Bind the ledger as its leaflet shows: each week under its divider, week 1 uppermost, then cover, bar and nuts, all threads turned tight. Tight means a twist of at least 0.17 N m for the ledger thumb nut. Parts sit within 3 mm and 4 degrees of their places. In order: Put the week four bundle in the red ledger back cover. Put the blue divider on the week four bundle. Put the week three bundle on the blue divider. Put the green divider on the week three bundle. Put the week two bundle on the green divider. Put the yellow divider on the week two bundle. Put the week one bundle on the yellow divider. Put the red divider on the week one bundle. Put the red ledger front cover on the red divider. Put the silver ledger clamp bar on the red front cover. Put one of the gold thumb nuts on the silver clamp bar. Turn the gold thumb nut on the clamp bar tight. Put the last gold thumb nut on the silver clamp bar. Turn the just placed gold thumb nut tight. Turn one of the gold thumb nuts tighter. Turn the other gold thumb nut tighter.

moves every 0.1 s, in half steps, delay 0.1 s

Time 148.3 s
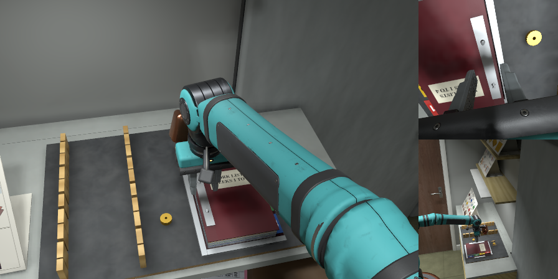C545 R507673387500600500403500477036

R499470514500482500500
R495470530500468500500
R495480540500454500500
R491490554500440500500
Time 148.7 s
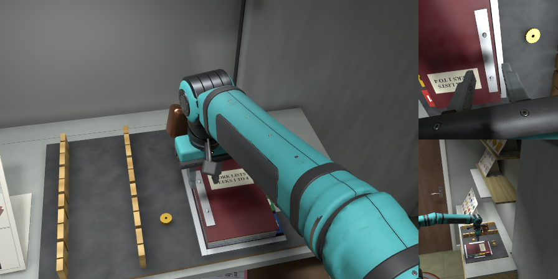C545 R506670390500600500406500467040

R492496565500430500500
R490496575500418500500
R490496585500408500500
R487496591500400500500
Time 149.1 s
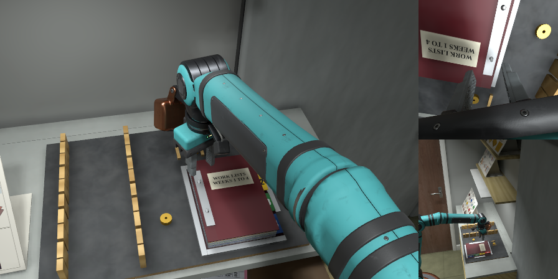C545 R505669400501600500425500434040

R487496598501396501500
R487496592501398502500
R488496586501404502500
R490496576500414500500
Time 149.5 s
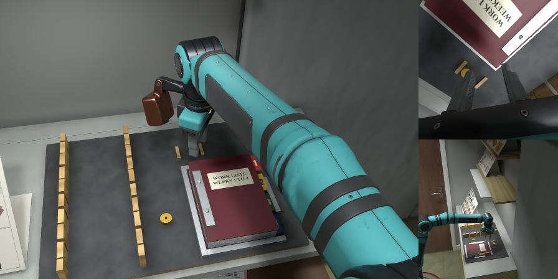C545 R503669417500600500477500403040

R491498568500424500500
R492510557500438500500
R494526546502450500500
R496542528502468500500
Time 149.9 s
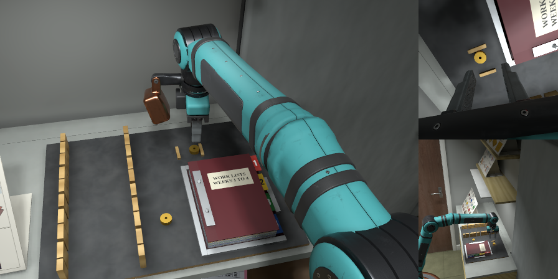C545 R501669426500600500512500401040

R498548514
R499538504500494500500
hold
hold
